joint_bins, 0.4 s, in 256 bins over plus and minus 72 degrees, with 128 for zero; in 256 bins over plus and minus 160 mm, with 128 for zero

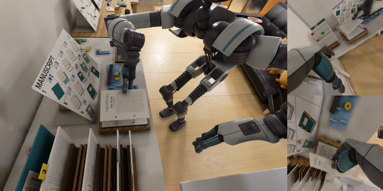R joints 107 39 -71 130 -116 68 33, 650 89 126, 53 82 -20, -14 -15 -98, 0, tips 22 46 153, 31 65 155, 6 67 154. L joints 95 117 -56 132 107 -49 -5, 475 479 156, 0 0 -100, -92 39 0, 119, tips 22 14 152, 30 -130 154, 6 -130 154. Torso joints 284. Base. Camera 820 481 614, -37 -52 -77, -86 50 8

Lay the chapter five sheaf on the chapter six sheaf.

126 128 128 128 126 127 129 0 128 128 128 128 128 128 128 128 128 128 128 128 128 128 128 128 255 128 128 128 128 128 128 128 128 128 128 128 128 128
